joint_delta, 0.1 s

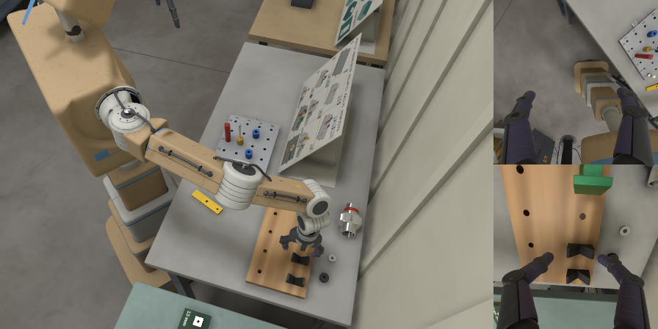R joints 87 67 -123 50 -61 22 127, 309 -654 91, -1 2 -100, 67 -75 -2, 70, tips 0 -44 146, 0 43 147. L joints 135 28 -107 108 -84 39 -104, 347 217 397, 0 0 -100, 0 -100 0, 126, tips 0 75 146, 0 -74 147. Torso joints 666. Base. Camera -55 -905 1207, 30 46 -84, 84 -55 0

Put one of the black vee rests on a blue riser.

R453472497437537533501501t500499500i500500500 B500500500
